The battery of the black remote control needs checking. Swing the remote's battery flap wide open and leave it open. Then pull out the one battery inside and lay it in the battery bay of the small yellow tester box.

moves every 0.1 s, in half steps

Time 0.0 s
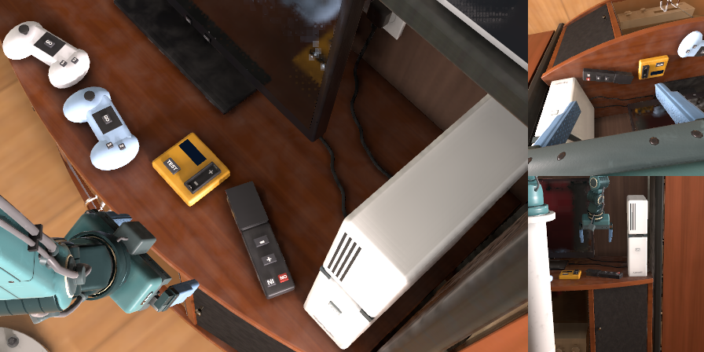C566 R481700312533587537427499569110

hold
R503502506497496496500
R506506513494488491500
R510514527491478481500
R516520538487468470500
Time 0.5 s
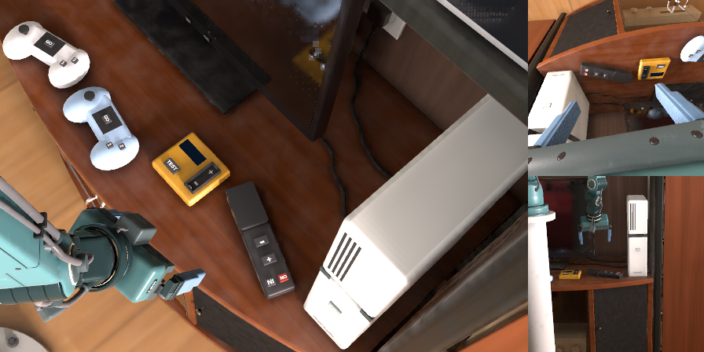C566 R482701315537586537421508561110

R517524546484460464500
R520526549482456460500
R520526549480456461500
R520526551480456461500
R518524552482456460500
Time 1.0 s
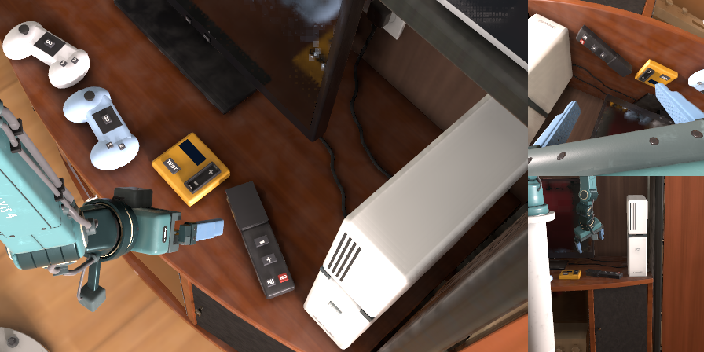C566 R487708327550577539413543525110

R519524554482456460500
R519524554482456460500
R519524554482456460500
R519528556482456462500
R521534557482456462500
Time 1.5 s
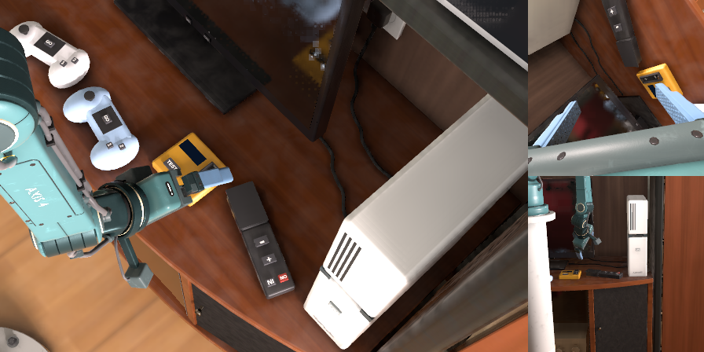C566 R492714341557566548431571485110

R526542561482456462500
R528550560484458464500
R530558558487466470500
R531566552491476479500
R527558540494488489500
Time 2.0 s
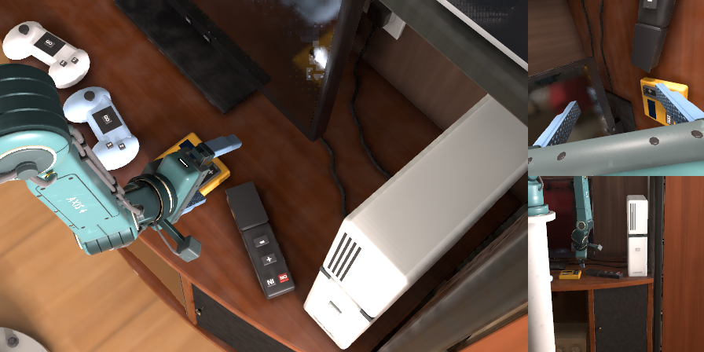C566 R499728355558558558458582460110

R520544525
R512524512
R505510505500500500500
hold
hold
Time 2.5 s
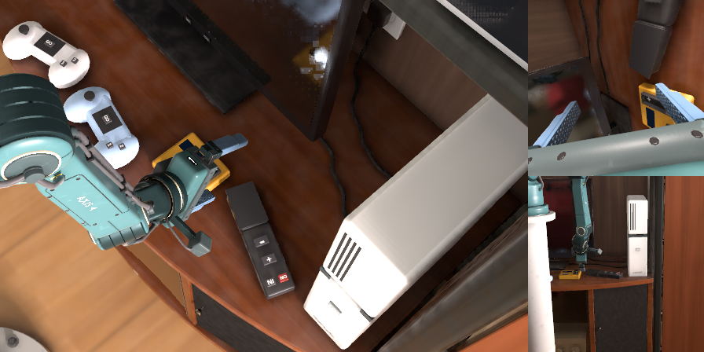C566 R501732357558557558460582459110

hold
R504506501
R509512507
R514520514
R515524518
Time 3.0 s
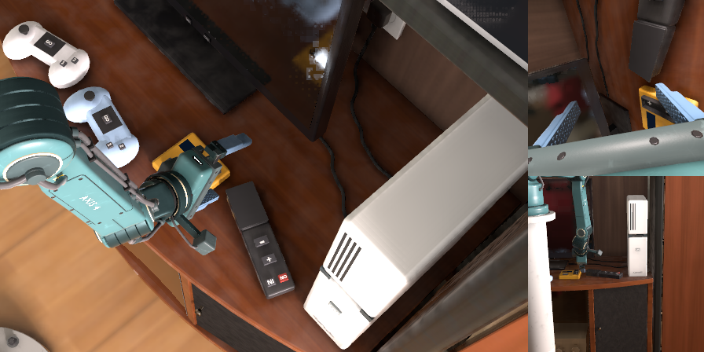C566 R503735359558557558460582459110

R515524516
R512520512
R512516512
R510510511
R505504505
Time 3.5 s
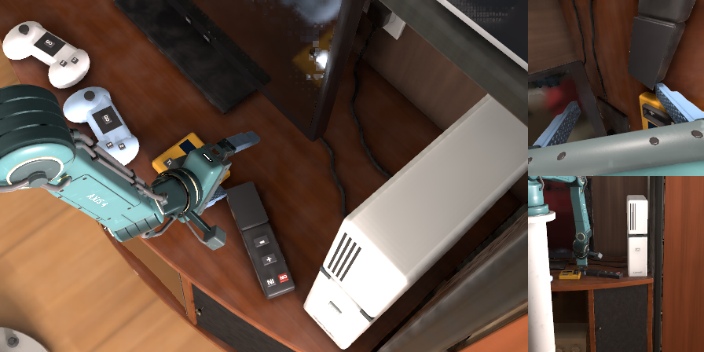C566 R506739362558557558460582459110

R502494502
R502480500
R502470498
R504462489500508500500
R511458480500516500500
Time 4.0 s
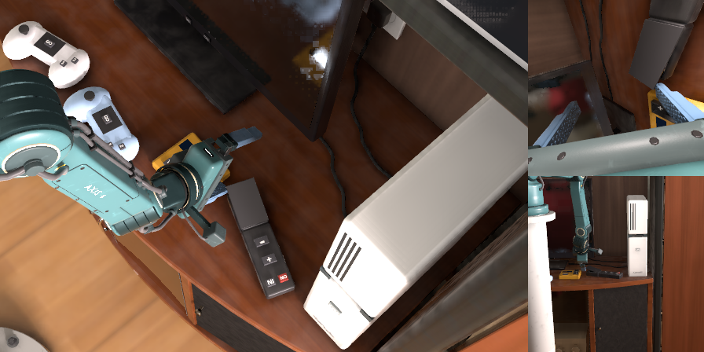C566 R507733361559557556458582461110

R516456473500524500500
R521456464500528500500
R522460458500528500500
R523464452500528500500
R524474450500526500500
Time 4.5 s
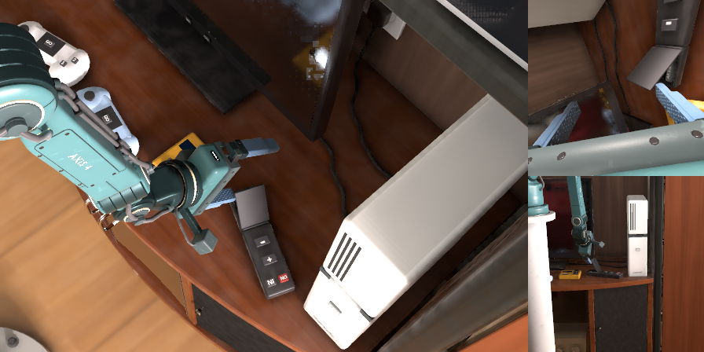C566 R512723351570558542450582471110

R524480448500524500500
R520490450500520500500
R517494457500514498500
R515500467
R512502474
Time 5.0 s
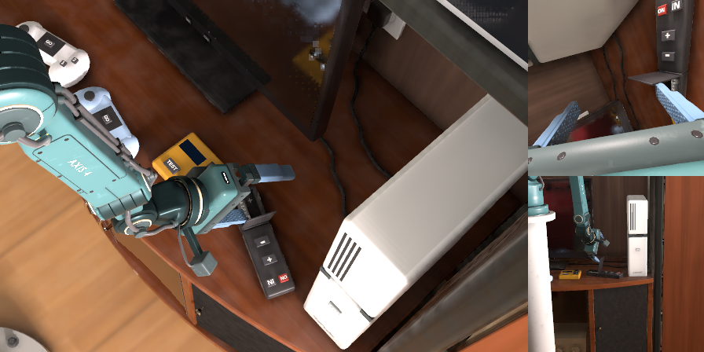C566 R516721341575557533448582477110

R507504483
R504502489
R501502496
hold
hold
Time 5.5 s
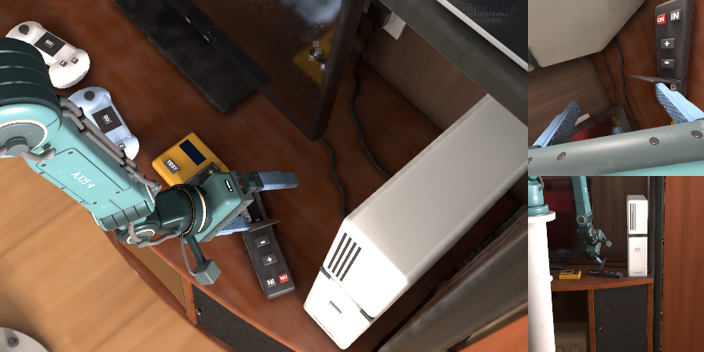C566 R517722339575557533448582477110

R495496509498502502460
R491494520495502509460
R485504531490502526460
R481520533485502543460
R482536525480502552460
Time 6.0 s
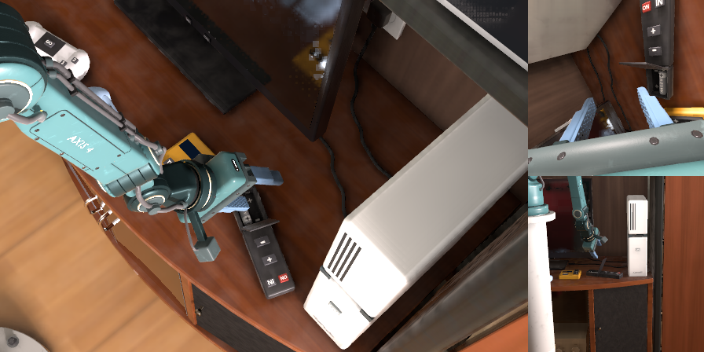C566 R514724345563573527432568472051

R482544515478502554470
R483548507478502552500
R483548507480502552500
R483548507480502550500
R485546506481502546500
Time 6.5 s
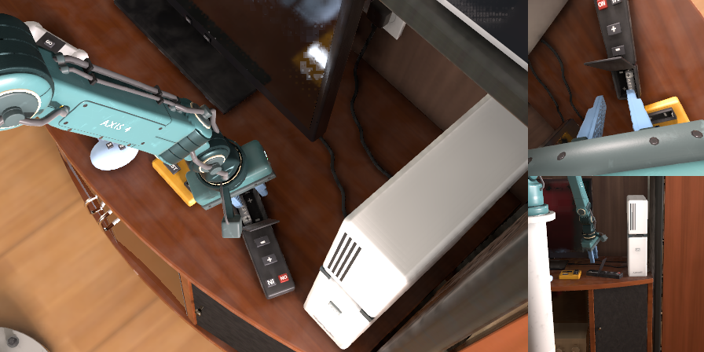C566 R510736347525596510410527465032

R485542506484502539500
R486540504487502534500
R488542504488502528500
R492548503491500522500
R494548503496500513500
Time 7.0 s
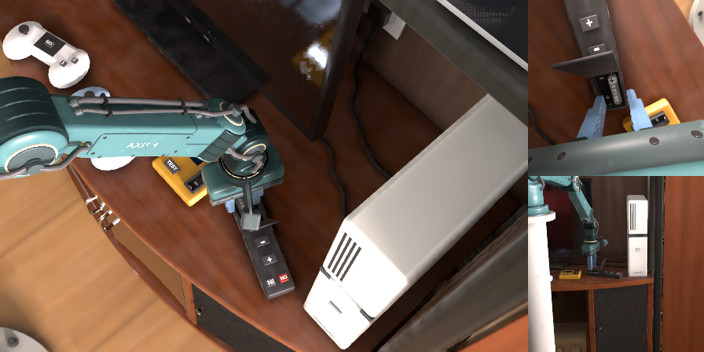C566 R508746348501600500407501464032

R496542501
R498528498500500500500
R493520497500498498500
R489512492495492497500
R483504484491484495500
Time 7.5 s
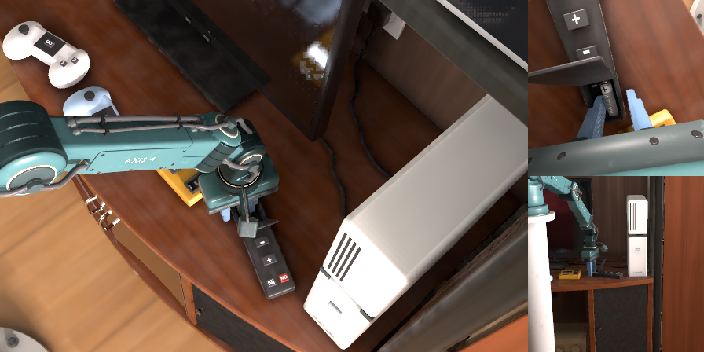C566 R506752347501600498408500462032

R476500475485476492500
R471498468482470491500
R468496467480466489500
R470496464480466487500
R470498466479466485500
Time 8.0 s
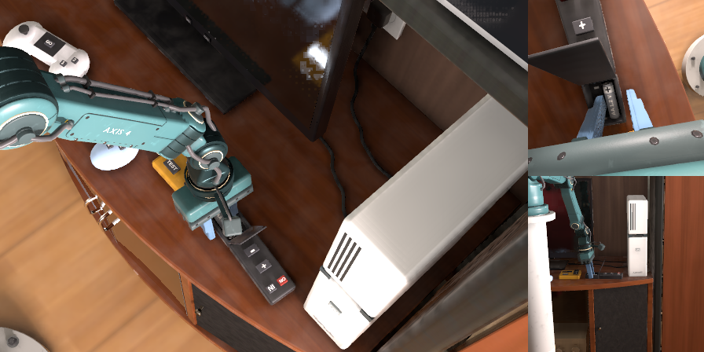C566 R499752339512598485421501439032

R470498466479464483500
R471498468481464483500
R475498470483468484500
R481498471488472486500
R483498472488474486500
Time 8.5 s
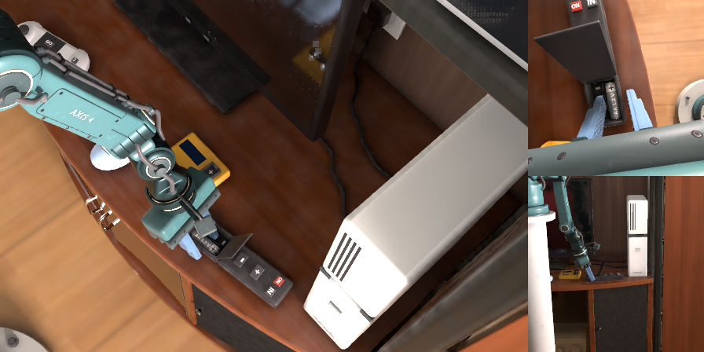C566 R493751331531592478441501419032

R484498474490476485500
R486498478492480487500
R491494483494486491500
R495488495
R500478502494498501484
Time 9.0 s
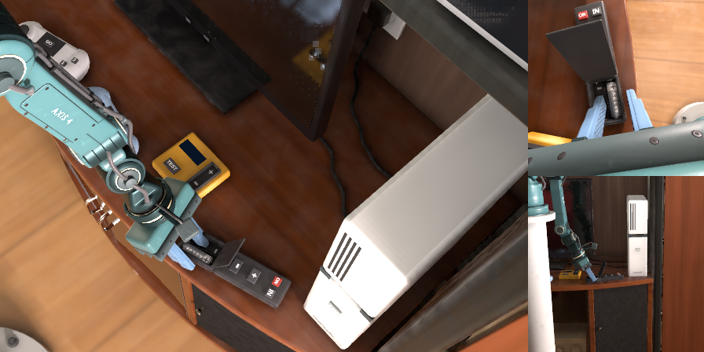C566 R490749328541588478452500412032

R505474507487500508500
R510476511474500514500
R512484512463500520500
R510492511459500521500
R510494511465500520500
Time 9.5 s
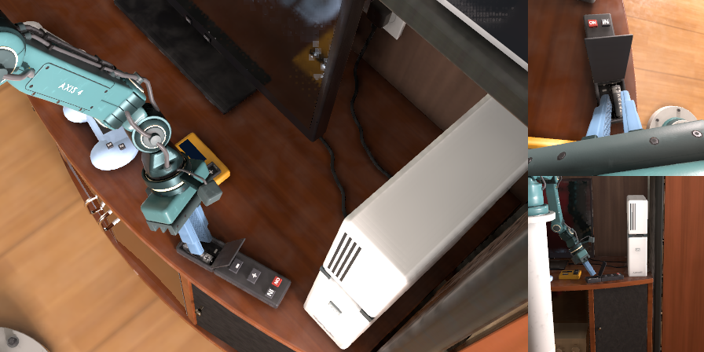C566 R493745330529585455454472416016

R507496509470500517500
R507496507474500514500
R503502504480500511500
R500504502485500508500
hold
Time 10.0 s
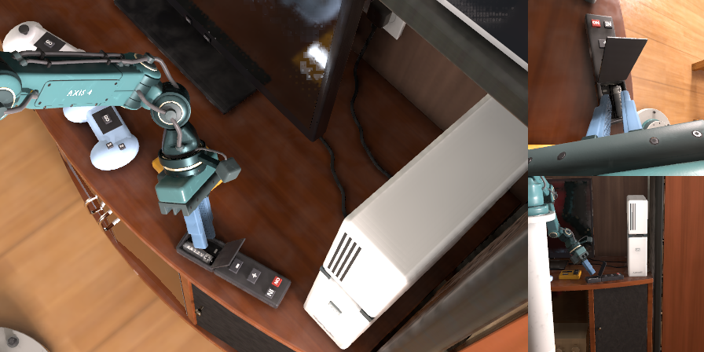C566 R494745331521578441458452423016

hold
hold
R498500490500502498500
R495502481
R492504473500504500500
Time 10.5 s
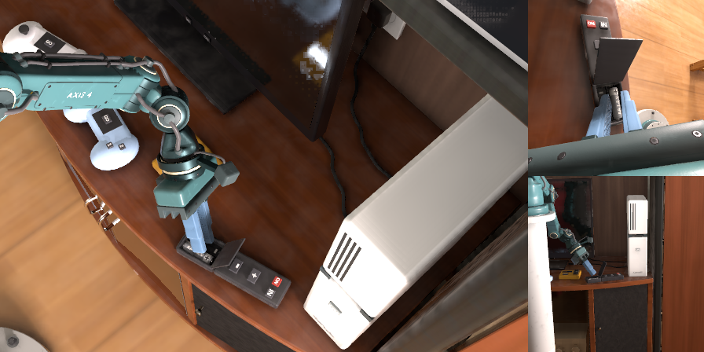C566 R493745329521577440457452423016

R490506473
R491508481
R494510489
R500508498
R503506504
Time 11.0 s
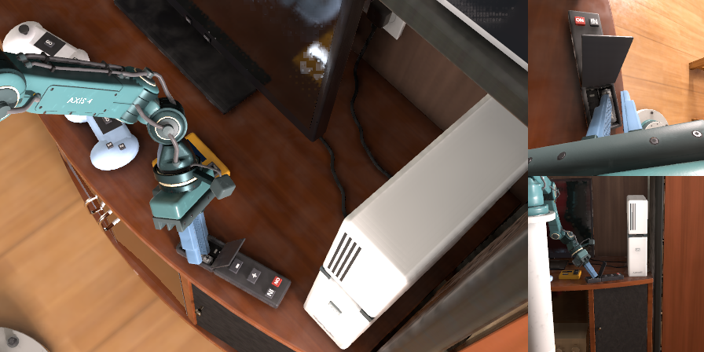C566 R492747326520578440456452424016

R506506509
R506506511
R506504511
R506500509
R506500511
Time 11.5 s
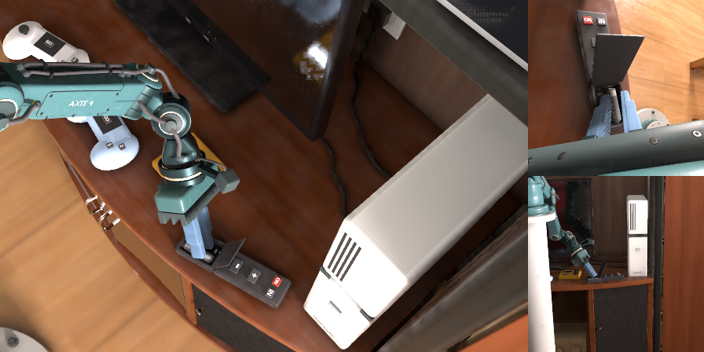C566 R493747328520578440456452424016

R506502511
R503504508
hold
hold
hold
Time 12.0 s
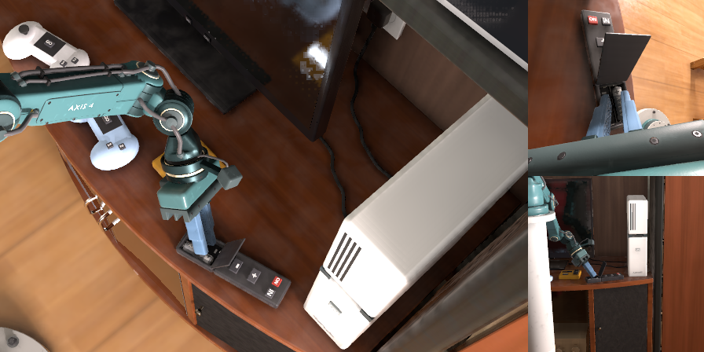C566 R494748330520578440457452424016

R497496494
R494490487
R491488483
R489490482
R492498487
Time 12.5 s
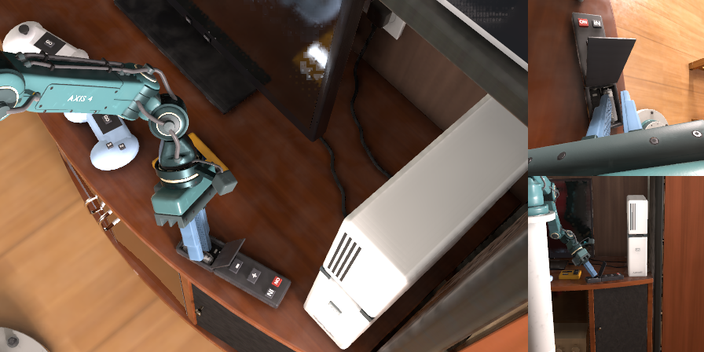C566 R492746326520578440457452424016

R497502492
R497508496
R500506498
R500506502
R501504504
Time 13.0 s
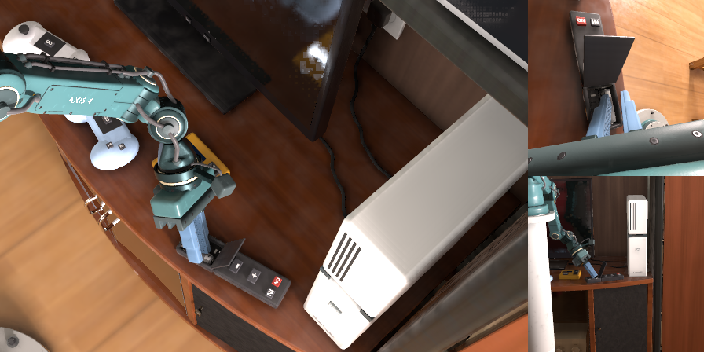C566 R492747326520578440456452424016

R501504504
R503504504
R503502504
R503498504
R503498506
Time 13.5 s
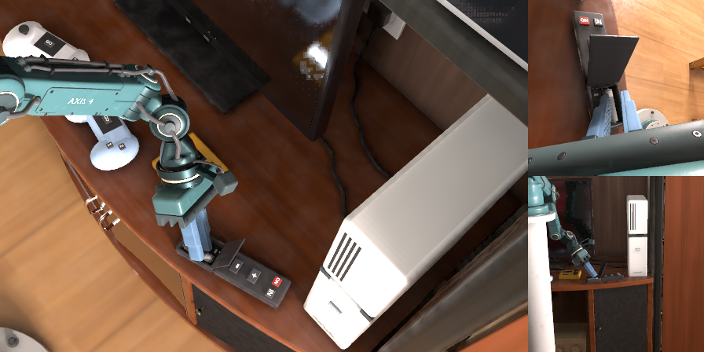C566 R492747327520578440456452424016

R504498510
R506504513
R508506513
R506506509
hold
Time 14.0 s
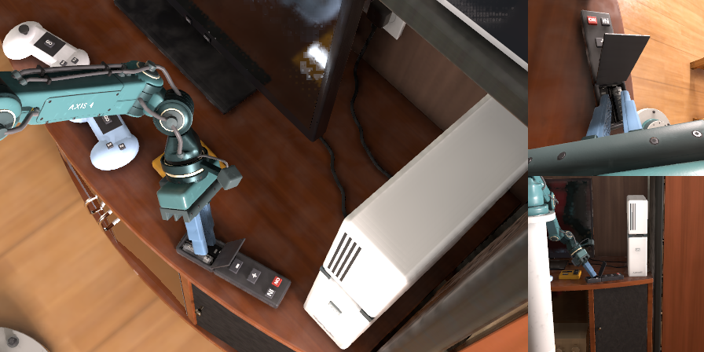C566 R494748330520578440457452424016

hold
hold
R499496496500498500500
R497492492
R494490489
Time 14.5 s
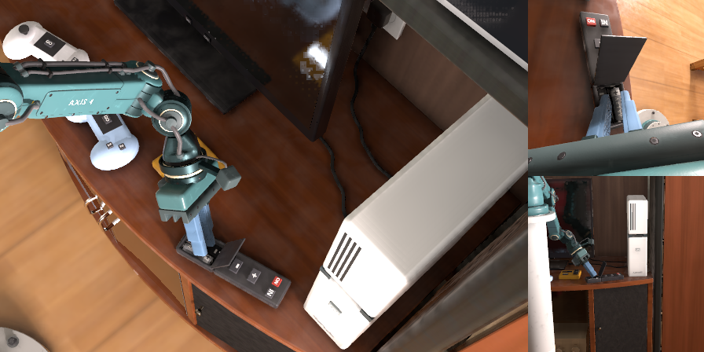C566 R493747329520578440457452423016

R492492485
R489494483
R492496485
R494500491
R497504494
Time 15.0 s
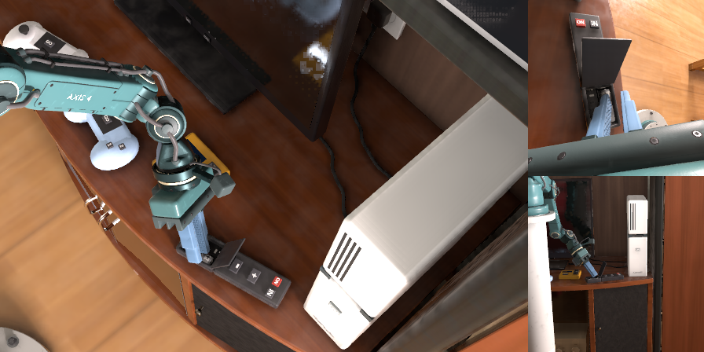C566 R492746326520578440457452423016

R497508496
R500508498
R502506502
R503504504
R501504504
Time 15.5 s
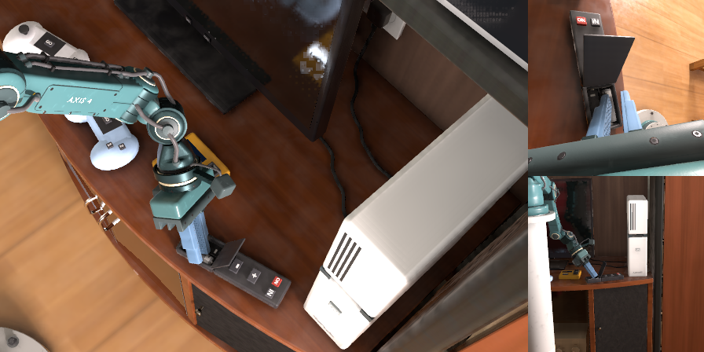C566 R492747326520578440457452423016

R501504504
R503504506
R503504506
R501504504
hold
